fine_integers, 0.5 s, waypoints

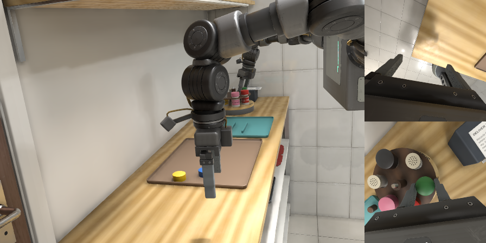R 457 -791 119, 28 -20 -94, -57 -82 1, 44. L 480 540 182, 0 0 -100, 0 -100 0, 110. Base. Camera 383 1220 504, 21 -94 -27, -98 -19 -10
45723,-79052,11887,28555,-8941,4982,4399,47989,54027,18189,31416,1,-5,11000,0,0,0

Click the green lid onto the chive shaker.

45709,-78998,11531,28560,-8950,5001,3449,47983,54049,18149,31414,1,-4,11000,2,0,-1
